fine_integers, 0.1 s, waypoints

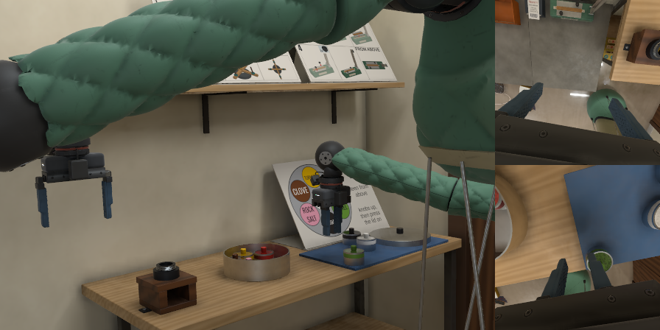R 758 -176 925, 1 0 -100, 13 -99 0, 34. L 630 563 1084, 0 0 -100, 0 -100 0, 110. Base. Camera -499 846 1295, 85 -51 -11, -52 -86 -4
75797,-17567,92488,31347,2032,132,3404,63012,56279,108367,31386,-14,-39,11000,0,0,0

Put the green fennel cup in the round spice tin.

72364,-21909,91085,31352,1930,-7,3404,62999,56268,108384,31405,-8,-27,11000,-18,39,3
